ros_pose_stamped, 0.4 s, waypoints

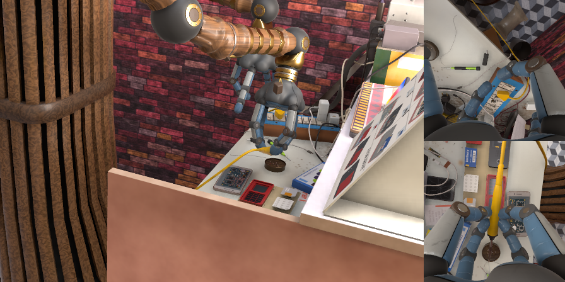R 438 154 117, 1 -45 -89, -78 55 -29, 17, tips 0 -19 177, 18 5 176, 4 18 177, -19 -5 176. L 297 440 129, 0 0 -100, -100 0 0, 20, tips 0 20 163, 146 0 158, 0 -19 163, -146 0 157. Base. Camera 768 -1167 739, -32 85 -41, 92 38 8
right_pose: {position: {x: 0.4375, y: 0.1535, z: 0.1173}, orientation: {x: 0.424, y: -0.875, z: 0.211, w: 0.094}}
right_gripper: {position: 0.0172}
right_thumb: {thumb_x: 0.0000, thumb_y: -0.0191, thumb_z: 0.1770}
right_index: {index_x: 0.0182, index_y: 0.0051, index_z: 0.1760}
right_middle: {middle_x: 0.0040, middle_y: 0.0177, middle_z: 0.1766}
right_ring: {ring_x: -0.0192, ring_y: -0.0050, ring_z: 0.1761}
left_pose: {position: {x: 0.2968, y: 0.4404, z: 0.1291}, orientation: {x: 0.708, y: -0.706, z: 0.000, w: 0.002}}
left_gripper: {position: 0.0198}
left_thumb: {thumb_x: 0.0000, thumb_y: 0.0199, thumb_z: 0.1635}
left_index: {index_x: 0.1461, index_y: -0.0003, index_z: 0.1575}
left_middle: {middle_x: 0.0004, middle_y: -0.0195, middle_z: 0.1632}
left_ring: {ring_x: -0.1457, ring_y: -0.0001, ring_z: 0.1574}
base: {forward: 0.0000, left: 0.0000, turn_left: 0.000}

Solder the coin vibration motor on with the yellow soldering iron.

right_pose: {position: {x: 0.4377, y: 0.1554, z: 0.1000}, orientation: {x: 0.426, y: -0.876, z: 0.205, w: 0.094}}
right_gripper: {position: 0.0018}
right_thumb: {thumb_x: 0.0020, thumb_y: -0.0051, thumb_z: 0.1683}
right_index: {index_x: 0.0046, index_y: -0.0109, index_z: 0.1681}
right_middle: {middle_x: -0.0116, middle_y: 0.0016, middle_z: 0.1666}
right_ring: {ring_x: -0.0068, ring_y: 0.0108, ring_z: 0.1690}
left_pose: {position: {x: 0.2965, y: 0.4395, z: 0.1302}, orientation: {x: 0.708, y: -0.706, z: 0.000, w: 0.002}}
left_gripper: {position: 0.0202}
left_thumb: {thumb_x: 0.0000, thumb_y: 0.0200, thumb_z: 0.1635}
left_index: {index_x: 0.1462, index_y: -0.0003, index_z: 0.1577}
left_middle: {middle_x: 0.0004, middle_y: -0.0196, middle_z: 0.1631}
left_ring: {ring_x: -0.1455, ring_y: -0.0001, ring_z: 0.1578}
base: {forward: -0.0001, left: -0.0001, turn_left: 0.000}
